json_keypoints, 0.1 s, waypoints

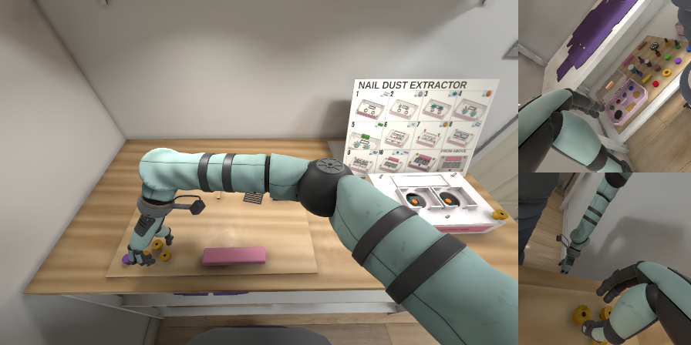R 332 227 861, 0 0 -100, -79 62 0, 34, tips 13 16 104, 20 63 105, 5 63 105. L 70 332 469, 0 0 -100, -100 0 0, 81, tips 13 10 103, 18 -89 104, 3 -89 105. Base. Head 0 38. Camera 176 2 1308, 66 0 -75, 0 -100 0
{"right": {"points": [332.4, 227.6, 981.2, 353.8, 210.6, 861.2, 311.1, 244.0, 861.1], "thumb": [13.0, 16.2, 104.0], "index": [19.6, 62.8, 105.1], "middle": [5.0, 63.3, 104.7]}, "left": {"points": [70.5, 331.7, 588.9, 19.8, 331.9, 469.0, 120.4, 331.8, 468.7], "thumb": [12.7, 10.3, 103.3], "index": [17.8, -89.0, 104.3], "middle": [3.4, -89.5, 105.3]}, "base": [0.0, 0.0, 0.000], "head": [0.000, 0.662]}

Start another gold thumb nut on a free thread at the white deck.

{"right": {"points": [332.1, 227.5, 964.7, 353.7, 210.4, 844.8, 310.7, 244.3, 844.7], "thumb": [13.1, 15.8, 104.0], "index": [19.5, 63.0, 105.2], "middle": [4.9, 63.5, 104.8]}, "left": {"points": [70.2, 331.9, 588.8, 19.7, 331.8, 468.8, 120.3, 331.7, 468.7]}, "base": [-0.1, 0.2, 0.000], "head": [-0.012, 0.660]}
